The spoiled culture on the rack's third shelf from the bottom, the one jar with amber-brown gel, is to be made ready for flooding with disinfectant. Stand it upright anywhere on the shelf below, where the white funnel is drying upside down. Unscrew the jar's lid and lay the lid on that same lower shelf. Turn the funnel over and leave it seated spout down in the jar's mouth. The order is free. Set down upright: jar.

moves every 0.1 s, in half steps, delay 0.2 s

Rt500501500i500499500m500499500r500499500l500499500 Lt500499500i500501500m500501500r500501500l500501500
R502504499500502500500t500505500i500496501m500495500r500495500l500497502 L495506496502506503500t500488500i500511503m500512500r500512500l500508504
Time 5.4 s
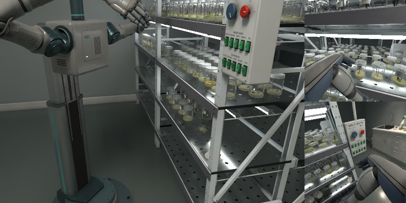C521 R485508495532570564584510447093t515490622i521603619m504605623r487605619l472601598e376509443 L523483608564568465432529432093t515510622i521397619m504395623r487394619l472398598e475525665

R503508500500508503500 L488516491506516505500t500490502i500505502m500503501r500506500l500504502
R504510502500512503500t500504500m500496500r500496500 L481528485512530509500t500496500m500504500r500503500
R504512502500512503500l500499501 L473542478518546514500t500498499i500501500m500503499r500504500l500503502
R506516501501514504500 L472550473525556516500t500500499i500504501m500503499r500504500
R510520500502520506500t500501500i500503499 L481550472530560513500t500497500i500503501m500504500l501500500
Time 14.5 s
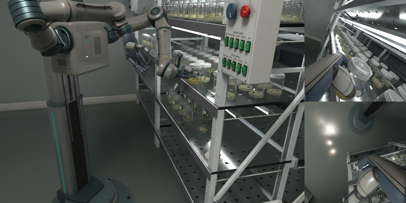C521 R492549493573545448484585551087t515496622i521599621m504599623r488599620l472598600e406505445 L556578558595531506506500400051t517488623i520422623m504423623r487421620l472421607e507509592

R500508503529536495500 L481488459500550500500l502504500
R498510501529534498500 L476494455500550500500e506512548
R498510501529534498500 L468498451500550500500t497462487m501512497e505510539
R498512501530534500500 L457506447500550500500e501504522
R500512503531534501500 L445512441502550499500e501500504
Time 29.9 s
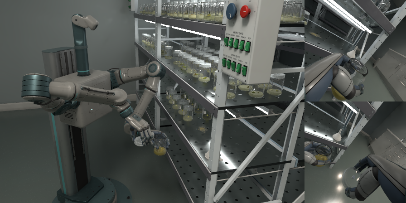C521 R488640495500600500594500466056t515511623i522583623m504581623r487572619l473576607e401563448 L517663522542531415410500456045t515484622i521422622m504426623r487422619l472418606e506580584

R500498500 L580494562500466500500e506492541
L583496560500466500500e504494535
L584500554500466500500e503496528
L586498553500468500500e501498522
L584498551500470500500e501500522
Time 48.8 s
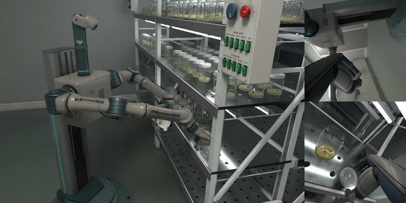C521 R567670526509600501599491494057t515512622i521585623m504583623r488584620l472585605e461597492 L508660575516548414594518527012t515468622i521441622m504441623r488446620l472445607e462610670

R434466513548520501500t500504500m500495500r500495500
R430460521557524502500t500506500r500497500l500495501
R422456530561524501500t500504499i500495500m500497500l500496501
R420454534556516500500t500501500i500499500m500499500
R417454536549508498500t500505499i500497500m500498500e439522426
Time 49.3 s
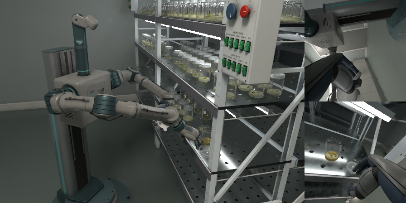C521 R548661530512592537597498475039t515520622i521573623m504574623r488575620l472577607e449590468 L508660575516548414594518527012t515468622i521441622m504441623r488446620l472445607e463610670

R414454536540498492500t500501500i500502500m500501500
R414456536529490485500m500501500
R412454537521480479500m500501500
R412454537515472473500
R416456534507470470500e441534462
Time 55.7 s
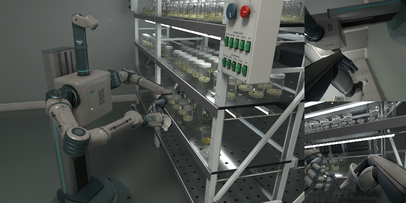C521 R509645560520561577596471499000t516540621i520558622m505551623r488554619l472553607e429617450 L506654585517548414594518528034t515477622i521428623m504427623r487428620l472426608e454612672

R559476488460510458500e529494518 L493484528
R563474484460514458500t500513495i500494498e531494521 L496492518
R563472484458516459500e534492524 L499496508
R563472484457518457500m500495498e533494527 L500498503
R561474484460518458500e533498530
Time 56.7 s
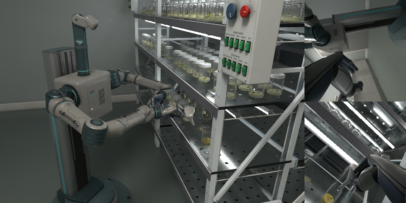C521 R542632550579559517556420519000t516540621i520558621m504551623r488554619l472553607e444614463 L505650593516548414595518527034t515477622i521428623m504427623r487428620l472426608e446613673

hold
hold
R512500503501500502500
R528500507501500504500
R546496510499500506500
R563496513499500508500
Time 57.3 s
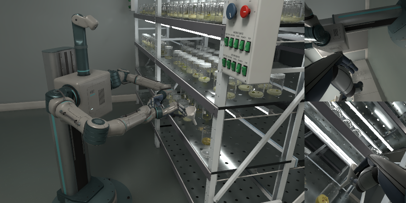C521 R544632550579559515556419520000t516540621i520558621m504551623r488554619l472553607e446613465 L505650593516548414595518527034t515477622i521428623m504427623r487428620l472426608e446613673

R567500515497498512500e533484543
R561506514497500515500m500494497r500499500
R551516511494500522500
R543528510492500526500
R536534508492500529500
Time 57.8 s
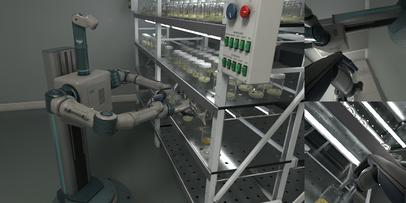C521 R560633554572568514565427522000t516540622i520558621m503551623r488554619l472553607e455607476 L505650593516548414595518527034t515477622i521428623m504427623r487428620l472426608e446612673

R530536507492500529500
R528534507492500529500
R525534506492502529500e517474555
R518530504494502522500
R510524503497500512500
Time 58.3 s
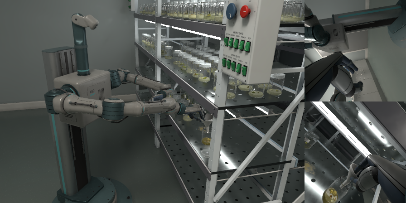C521 R569644556551586508582449527000t515540622i520558621m503551623r488554620l472553607e461597490 L505650593516548414595518527034t515477622i521428623m504427623r487428620l472426608e446612673

R504516502499500506500t499512495i501495499
R501510502
R500506500
hold
hold
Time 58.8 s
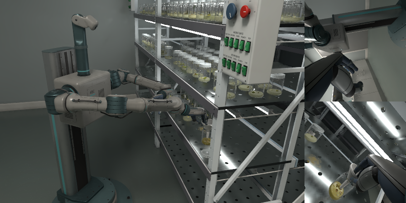C521 R570649557543590506586457528000t515540622i521558622m503551623r488554620l472553607e462598495 L505650593516548414595518527034t515477622i521428623m504427623r487428620l472426608e446613673

hold
Rt499506497i500498499m501497498r500499500
Rt500501500i500501500m500501500r500499500
Rt500498500i500502501m500502500r500502500l500502500
Rt500496500i500504501m499504500r500502499l500505501
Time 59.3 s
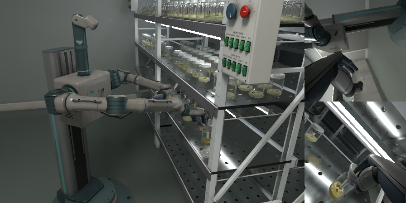C521 R570649557543590506586457528001t515539622i521558622m503551623r488554620l472553607e462598494 L505650593516548414595518527034t515477622i521428623m504427623r487428620l472426608e446613673

Rt500491500i500510501m499512500r500509499l500516501
Ri500510500m500511500
Ri500504500m501510500r500509500l500508500
Ri500498499l501502500
Rm501502500
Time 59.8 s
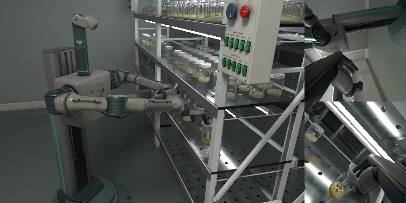C521 R570649557543590506586457528021t515530622i521568623m503564623r488564619l472568608e462598494 L505650593516548414595518527034t515477622i521428623m504427623r487428620l472426608e446613673

Ri500499500
R499496498
R497492500
R493486500
R490478500
R485472497
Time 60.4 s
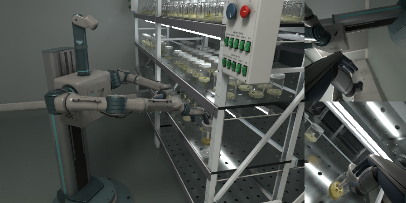C521 R570648557543590506586457528022t515529622i521566623m504566623r488566619l473569608e461596493 L505650593516548414595518527034t515477622i521428623m504427623r487428620l472426608e446613673

R479472496
R470476493
R454482490
R441488485
R427494480e472484441
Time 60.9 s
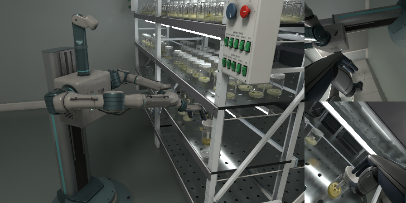C521 R565642556544590506586457528022t515529622i521566623m504566623r488566619l473569608e459591488 L505650593516548414595518527034t515477622i521428623m504427623r487428620l472426608e446613673

R423498478
R426496479
R441498485
R457500490
R475500494500500503500
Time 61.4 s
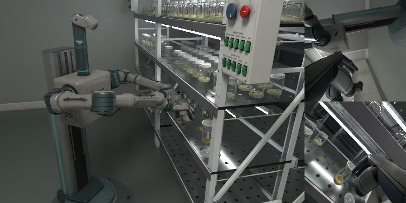C521 R544639550544590506585456528022t515529622i521566623m504566623r488566619l473569608e450585471 L505650593516548414595518527034t515477622i521428623m504427623r487428620l472426608e446612673

hold
hold
hold
hold
R500500500
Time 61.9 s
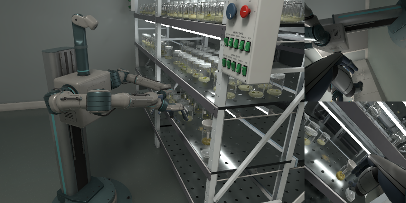C521 R540639549543590506586457528022t515529622i521566623m504566623r488566619l473569608e449584470 L505650593516548414595518527034t515477622i521428623m504427623r487428620l472426608e446612673

hold
hold
hold
hold
hold
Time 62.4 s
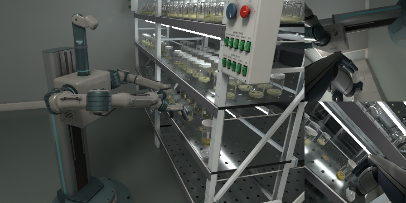C521 R540639549543590506586457528022t515529622i521566623m504566623r488566619l473569608e449584470 L505650593516548414595518527034t515477622i521428623m504427623r487428620l472426608e446612673

hold
hold
hold
hold
hold
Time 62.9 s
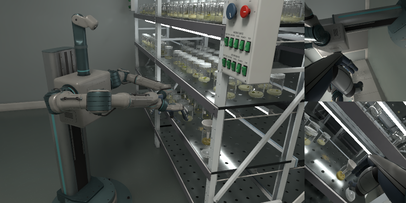C521 R540639549543590506586457528022t515529622i521566623m504566623r488566619l473569608e449584470 L505650593516548414595518527034t515477622i521428623m504427623r487428620l472426608e446612673

done
